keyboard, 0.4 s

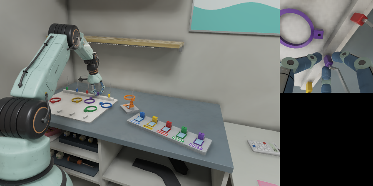R -279 435 1131, 8 98 19, 32 -20 93, 22, tips 0 -18 147, 17 10 147, -17 10 148. Base. Camera 487, 1 35 94, 100 -4 0

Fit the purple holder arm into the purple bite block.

> x22 thumb 0 6 -1 index -10 -6 -6 middle 11 -5 -7
